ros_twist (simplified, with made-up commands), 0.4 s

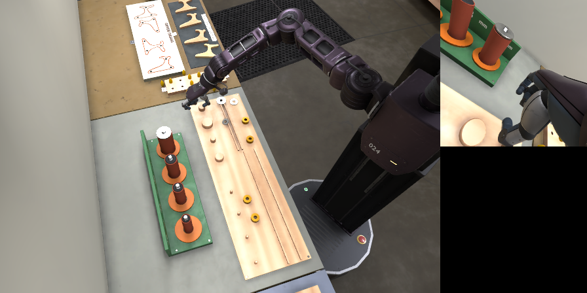R 333 -595 98, 2 4 -100, 89 -46 0, 29, tips 13 11 91, 13 68 91, 5 37 62, -8 34 56, -18 33 50. Base. Camera 761 17 1028, -35 -39 -85, -75 66 1

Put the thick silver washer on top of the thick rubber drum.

twist: {linear: {x: -0.211, y: -0.036, z: -0.084}, angular: {x: -0.08, y: 0.03, z: 0.28}}
gripper: {position: 0.029}
thumb: {thumb_x: 0.000, thumb_y: 0.000, thumb_z: 0.000}
index: {index_x: 0.000, index_y: 0.000, index_z: 0.000}
middle: {middle_x: 0.000, middle_y: 0.000, middle_z: 0.000}
ring: {ring_x: 0.000, ring_y: 0.000, ring_z: 0.000}
little: {little_x: 0.000, little_y: 0.000, little_z: 0.000}
cmd_vel: {linear: {x: 0.000, y: 0.000}, angular: {z: 0.000}}
